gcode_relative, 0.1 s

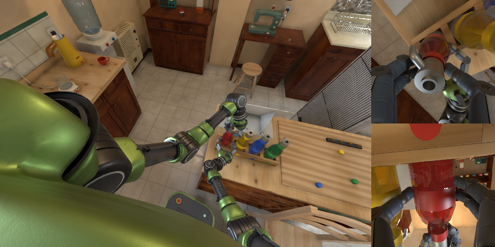R 572 -33 105, 97 16 -20, -16 99 0, 58, tips 0 -37 145, 12 38 146, -12 39 146. L 591 -31 206, 3 6 -100, -46 -89 -6, 32, tips 0 24 144, 12 -25 146, -12 -24 146. Base. Camera 96 31 965, 47 24 -85, 45 -89 0

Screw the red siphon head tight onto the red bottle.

T1 G91 G1 X0.0 Y0.0 Z0.0 A0.0 B0.0 C0.0 S42.6
T2 G91 G1 X0.0 Y0.0 Z0.0 A-0.1 B0.1 C-0.9 S16.7
